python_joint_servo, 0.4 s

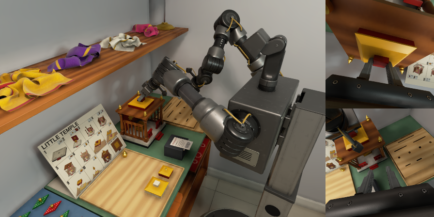R joints 136 2 -118 134 -66 -13 -140, 487 -95 310, 64 -4 -77, -6 -100 0, 34. L joints 110 -13 -120 60 -66 -4 -4, 717 -4 262, 61 12 -78, -19 98 0, 35. Torso joints 724. Base. Camera -89 866 884, 51 -69 -51, -80 -60 0
right.servo_j([2.379, 0.033, -2.065, 2.332, -1.157, -0.222, -2.443])
right.gripper.move(0.034)
left.servo_j([1.923, -0.219, -2.097, 1.046, -1.146, -0.076, -0.077])
left.gripper.move(0.035)
torso.move(0.724)
base.move(0.000, 0.000, 0.000)

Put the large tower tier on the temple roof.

right.servo_j([2.378, 0.034, -2.065, 2.330, -1.156, -0.221, -2.446])
left.servo_j([1.918, -0.219, -2.099, 1.046, -1.143, -0.079, -0.076])
left.gripper.move(0.058)
base.move(0.000, 0.000, 0.001)
